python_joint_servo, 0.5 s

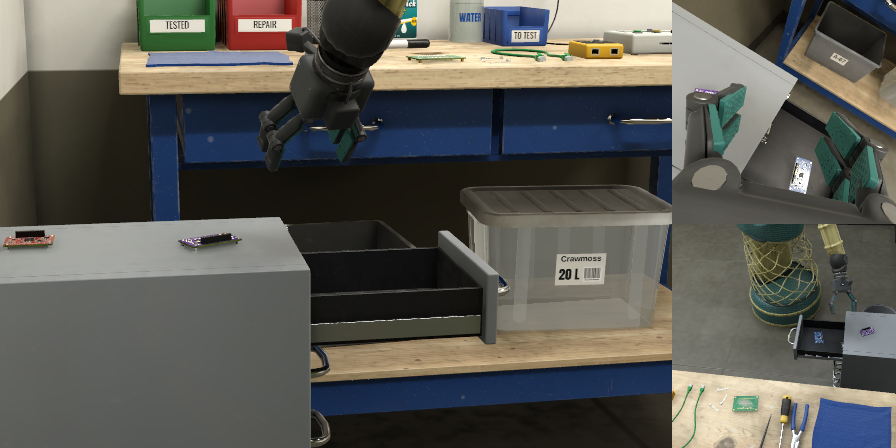R joints 132 -8 2 102 -105 -24 -45, 884 -223 230, 60 -36 -72, -49 -87 3, 86. Torso joints 441. Camera 57 896 456, 56 -80 -23, -82 -57 0
arm.servo_j([2.311, -0.131, 0.043, 1.783, -1.831, -0.415, -0.783])
arm.gripper.move(0.086)
torso.move(0.441)

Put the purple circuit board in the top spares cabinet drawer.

arm.servo_j([2.178, -0.004, 0.245, 1.516, -1.301, -0.466, -1.529])
